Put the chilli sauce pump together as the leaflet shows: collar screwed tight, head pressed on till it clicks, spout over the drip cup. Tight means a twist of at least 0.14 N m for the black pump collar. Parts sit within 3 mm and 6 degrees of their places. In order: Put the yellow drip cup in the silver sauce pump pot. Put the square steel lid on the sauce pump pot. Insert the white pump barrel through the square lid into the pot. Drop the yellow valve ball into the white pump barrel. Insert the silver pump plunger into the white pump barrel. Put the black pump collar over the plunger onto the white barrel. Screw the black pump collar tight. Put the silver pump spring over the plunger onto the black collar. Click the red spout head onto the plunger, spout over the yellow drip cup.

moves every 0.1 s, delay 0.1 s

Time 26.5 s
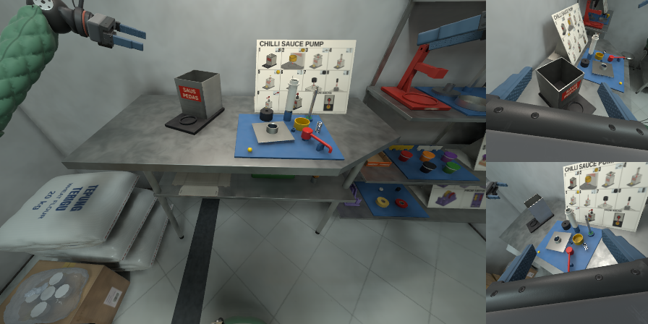C542 R597511368439540568578517560110e677596285 L419518427590533530528513405110e328569313

hold
hold
hold
hold
hold
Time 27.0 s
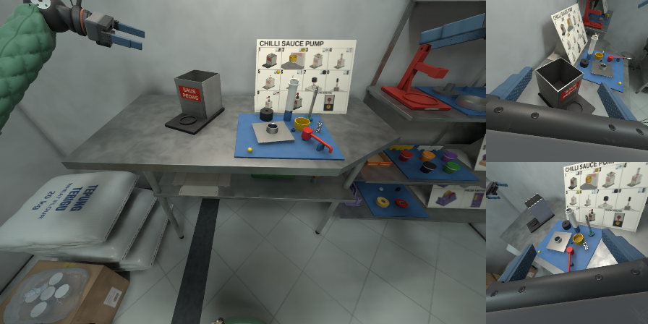C542 R597511367439540568578516560110e677596285 L419517426590532530528513405110e328569313

hold
hold
R500495498e499498502 L500494498e503498504
R500489499e499492502 L500489499e503492504
R500483499e498485502 L500483499e503486504
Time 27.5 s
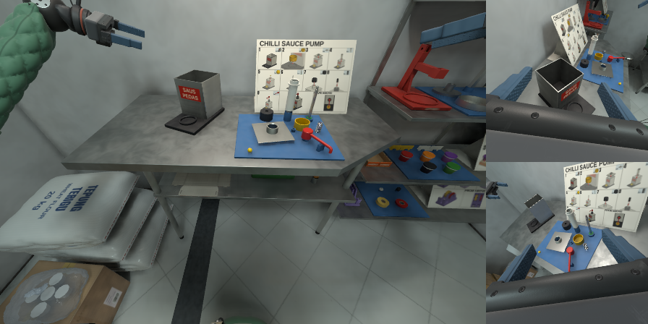C542 R597510367439540568578516560110e677596285 L419517426590532530528513405110e327568313

R500478498e499481502 L500478499e504482505
R500473498e500476504 L500472498e505479507
R500475499e499477504 L500474498e504481506
R500478499e498480503 L500478499e504482505
R500479499e498482502 L500480500e503482504
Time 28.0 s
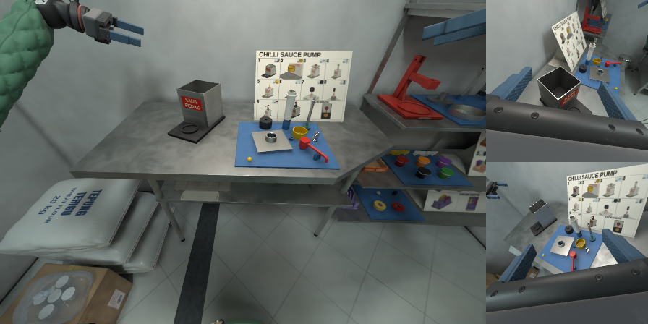C542 R597509367439540568578516560110e677594286 L419516426590532530528513405110e328568313

R501478499e498481502 L500478499e503481504
R501478499e499481502 L500478498e503480504
R500480498e499482502 L500480498e503482504
R500480498e499482502 L500480499e504484505
R500479499e498482503 L500479499e504483506
